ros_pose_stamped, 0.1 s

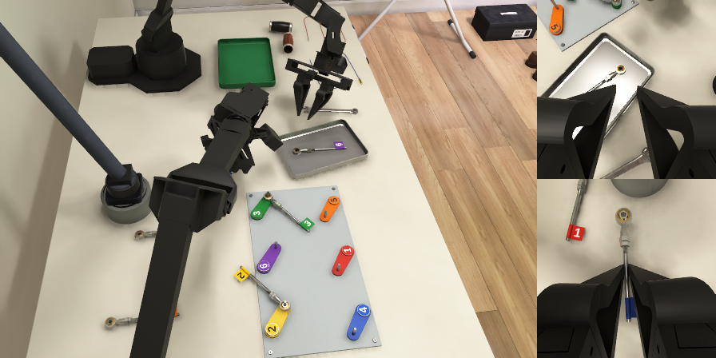R 173 24 43, -47 -16 -87, -30 95 -1, 5. L 396 162 79, -34 -45 -83, -78 63 -3, 24. Camera 204 -652 801, 9 65 -75, 99 -12 1
right_pose: {position: {x: 0.1735, y: 0.0245, z: 0.0431}, orientation: {x: 0.145, y: -0.955, z: 0.044, w: 0.254}}
right_gripper: {position: 0.0046}
left_pose: {position: {x: 0.3963, y: 0.1616, z: 0.0793}, orientation: {x: 0.407, y: -0.865, z: 0.138, w: 0.259}}
left_gripper: {position: 0.0237}

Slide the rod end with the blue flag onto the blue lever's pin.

right_pose: {position: {x: 0.1894, y: 0.0121, z: 0.0687}, orientation: {x: 0.200, y: -0.952, z: 0.033, w: 0.228}}
right_gripper: {position: 0.0000}
left_pose: {position: {x: 0.3963, y: 0.1616, z: 0.0791}, orientation: {x: 0.407, y: -0.865, z: 0.137, w: 0.259}}
